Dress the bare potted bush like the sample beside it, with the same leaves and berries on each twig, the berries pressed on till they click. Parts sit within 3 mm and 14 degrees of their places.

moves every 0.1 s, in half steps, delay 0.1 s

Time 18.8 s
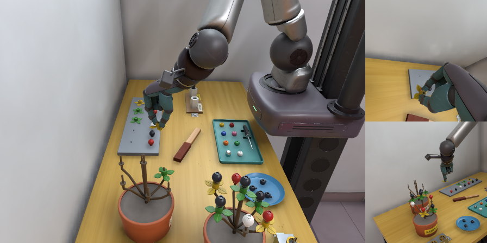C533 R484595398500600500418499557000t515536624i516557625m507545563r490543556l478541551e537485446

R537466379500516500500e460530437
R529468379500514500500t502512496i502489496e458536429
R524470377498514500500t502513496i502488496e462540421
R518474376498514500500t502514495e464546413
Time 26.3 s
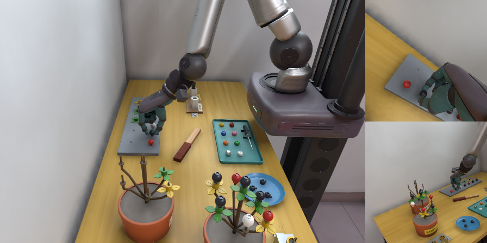C533 R476622428500600500400500501003t515533624i516560625m507543571r490540562l479540556e526494468

R504442486m500500497r500500497l500500498
R509428462t501510497i501490497m500500497l500500498
R514420436t501506498i501494498m500500497r500501497l500501498
R517422412m500500497
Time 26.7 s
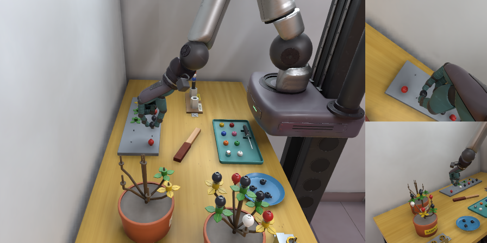C533 R476612425500600500400500501004t515533624i515561625m507543567r490540559l479540553e535487463

R521426399t501507498m500501498
R523434391r499501500e531486469
R525440387t501508498e513494476
R525446385t501509498i501492498r500501499e495500478
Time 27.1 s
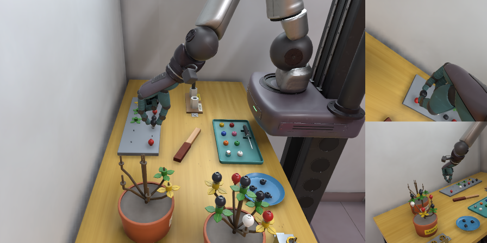C533 R479600407499600500400499501005t515533624i516561625m507544565r490541558l479541552e545482454

R525450385t501511497i501490497m499500499r500501499l500501499
R523454383t501512497i502488497
R523458381t501513496i502487496r500501499
R524464379t501511497i502488497m500501499l500500499
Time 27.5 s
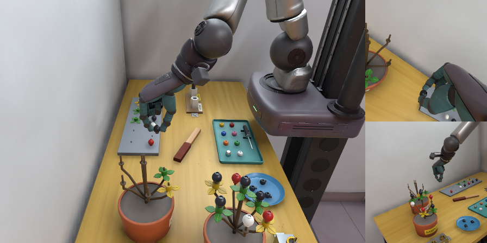C533 R483591387500600500400500501004t515533624i516561625m506544564r490542557l478542552e543482450

R525470381t501507498i501493498e451526453
R523480391e449530449
R521494405t501506498m500499501r500500501l501500501
R514516436i501493498
